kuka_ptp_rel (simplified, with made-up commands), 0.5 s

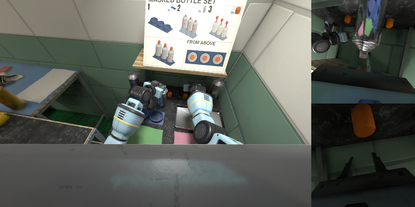R joints 50 -9 24 46 -4 -30 -23, 722 -249 69, 83 1 -55, -2 100 -1, 50. L joints 32 -7 -25 91 14 -52 -10, 577 -39 192, 74 -52 -43, 58 81 0, 22. Torso joints 519. Base. Camera 85 0 637, 63 0 -78, 0 -100 0

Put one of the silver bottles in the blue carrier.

R: PTP_REL {A1 -0.02, A2 0.02, A3 0.00, A4 0.01, A5 0.05, A6 0.00, A7 -0.03}
L: PTP_REL {A1 -2.97, A2 6.22, A3 3.45, A4 15.08, A5 6.80, A6 -10.77, A7 -1.10}
L: GRIP(0.0)
